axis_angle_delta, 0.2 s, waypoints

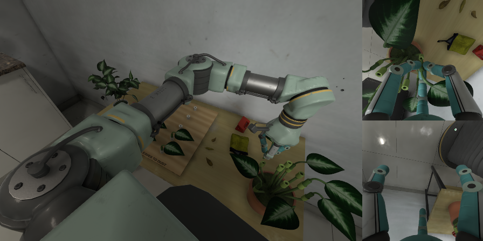R 252 -432 200, 0 0 -100, 17 99 0, 142, tips 0 -82 147, 71 41 147, -71 41 147. L 496 4 243, -3 -1 -100, 40 92 -2, 5, tips 0 9 146, 9 -6 146, -9 -5 146. Base. Head 40 46. Camera 87 48 700, 53 45 -72, 64 -77 0

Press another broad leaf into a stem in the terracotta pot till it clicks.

right position: 0.0 0.0 0.0
left position: 0.0 -0.7 -0.5; rotation: -0.46 -0.03 0.89 1.1; gripper: 0.0; thumb: 0.0 -1.3 -0.7; index: -1.9 1.1 -1.3; middle: 1.8 0.8 -1.1
base: 0.0 0.0 0.0
